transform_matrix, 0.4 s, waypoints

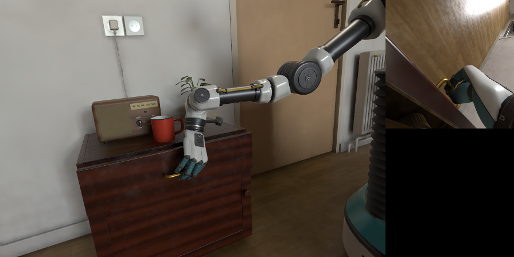R 766 -261 41, 48 -27 -83, -16 91 -39, 0, tips 15 46 122, 21 52 125, 9 51 126, -13 60 123, -27 49 109. Camera 868 351 337, -21 -95 -24, -97 24 -9
matrix: -0.862 -0.161 0.481 0.766 -0.321 0.907 -0.272 -0.261 -0.393 -0.389 -0.833 0.041; gripper: 0.000; thumb: 0.015 0.046 0.122; index: 0.021 0.052 0.125; middle: 0.009 0.051 0.126; ring: -0.013 0.060 0.123; little: -0.027 0.049 0.109

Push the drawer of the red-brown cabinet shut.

matrix: -0.863 -0.150 0.483 0.769 -0.312 0.910 -0.274 -0.270 -0.398 -0.387 -0.831 0.045; thumb: 0.019 0.073 0.106; index: 0.019 0.033 0.116; middle: 0.005 0.040 0.120; ring: -0.012 0.051 0.120; little: -0.027 0.050 0.109
